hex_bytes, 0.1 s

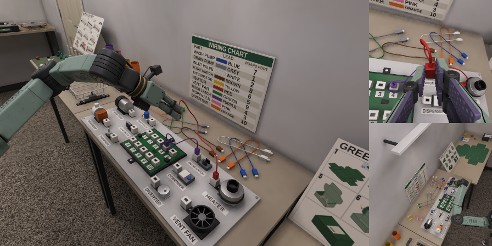R -22 354 580, 63 69 35, 66 -25 -70, 15. Base. Camera 1450, 2 57 82, 100 -3 0

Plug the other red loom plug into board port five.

7A87B285281985084AFF5800800800
